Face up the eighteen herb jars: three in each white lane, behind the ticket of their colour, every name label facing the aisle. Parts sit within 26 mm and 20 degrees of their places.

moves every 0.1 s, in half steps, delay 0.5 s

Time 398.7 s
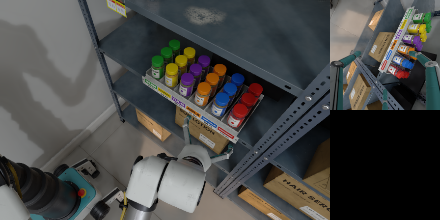C559 R530663319527574561553435555175t500406700i581547700m419547700e459655214

hold
hold
hold
hold
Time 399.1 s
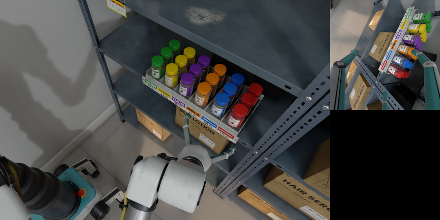C559 R530663319527574561553435555175t500403700i584548700m417548700e459655214

hold
hold
hold
hold
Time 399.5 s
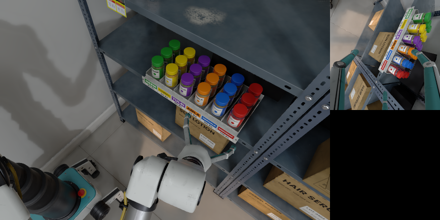C559 R530663319527574561553435555175t500403700i584548700m416548700e460655214

done
